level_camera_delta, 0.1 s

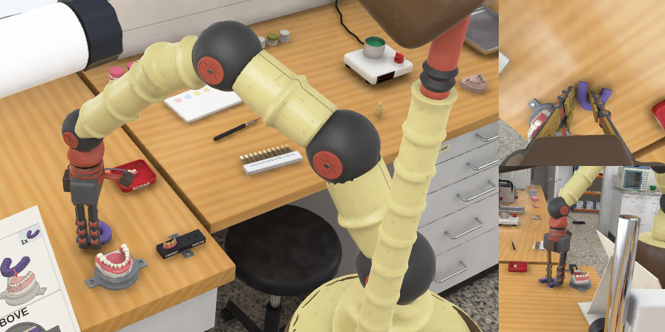R -237 1261 1256, 1 100 0, 4 0 100, 31. Base. Camera 1288, 5 64 77, 100 -8 0

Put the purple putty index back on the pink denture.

R501504499500500500500 B500500500
